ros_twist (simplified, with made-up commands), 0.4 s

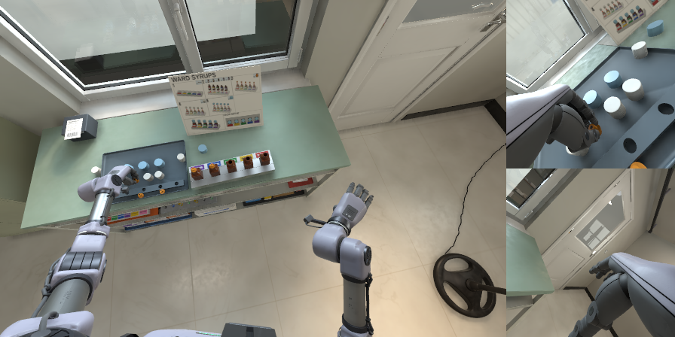R 390 -304 244, 37 -38 -85, 75 -42 52, 96, tips 15 -12 123, 26 105 124, 5 106 125, -16 106 122, -40 102 103. L 441 595 40, -1 1 -100, -99 -13 1, 5, tips 15 -35 124, 21 -56 125, 5 -55 123, -12 -41 58, -27 -38 53. Base. Camera 216 5 916, 36 4 -93, 10 -99 0

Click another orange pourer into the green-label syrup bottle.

right_twist: {linear: {x: 0.000, y: 0.000, z: 0.000}, angular: {x: 0.00, y: 0.00, z: 0.00}}
right_gripper: {position: 0.096}
right_thumb: {thumb_x: 0.000, thumb_y: 0.000, thumb_z: 0.000}
right_index: {index_x: 0.000, index_y: 0.000, index_z: 0.000}
right_middle: {middle_x: 0.000, middle_y: 0.000, middle_z: 0.000}
right_ring: {ring_x: 0.000, ring_y: 0.000, ring_z: 0.000}
right_little: {little_x: 0.000, little_y: 0.000, little_z: 0.000}
left_twist: {linear: {x: 0.059, y: -0.143, z: 0.134}, angular: {x: -0.01, y: -0.01, z: -0.03}}
left_gripper: {position: 0.000}
left_thumb: {thumb_x: 0.000, thumb_y: -0.011, thumb_z: -0.004}
left_index: {index_x: 0.000, index_y: 0.008, index_z: -0.001}
left_middle: {middle_x: 0.000, middle_y: 0.001, middle_z: 0.001}
left_ring: {ring_x: 0.000, ring_y: -0.004, ring_z: -0.006}
left_little: {little_x: 0.000, little_y: -0.001, little_z: -0.003}
cmd_vel: {linear: {x: 0.000, y: 0.000}, angular: {z: 0.000}}
